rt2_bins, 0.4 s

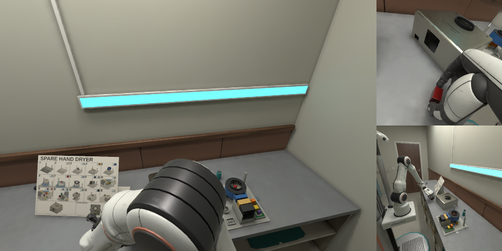R 464 256 30, 19 12 -98, 59 -81 1, 24, tips 21 36 176, 22 99 178, 9 63 103, -14 57 93, -31 56 84. Base. Camera 29 136 776, 86 -21 -47, -24 -97 0

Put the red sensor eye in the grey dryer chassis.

0 128 128 149 128 128 128 211 128 128 128 128 128 128 128 128 128 128 128 128 128 128 128 128 128 128
